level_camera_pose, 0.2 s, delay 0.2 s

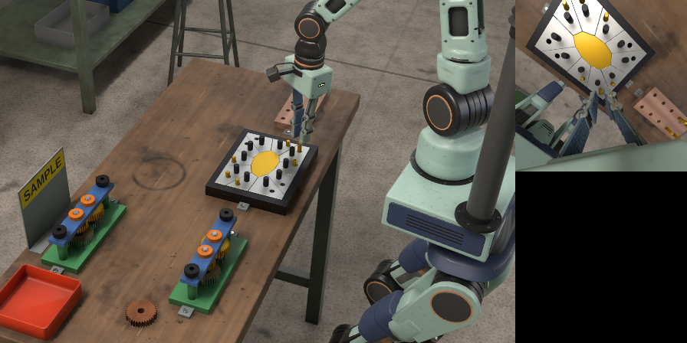R 134 1041 1480, -2 100 1, -58 -2 81, 16. Base. Camera 1126, 2 62 79, 100 -3 0
R533760620498600501442498581016 B500500500

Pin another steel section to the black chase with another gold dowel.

R534760620498600501442498581000
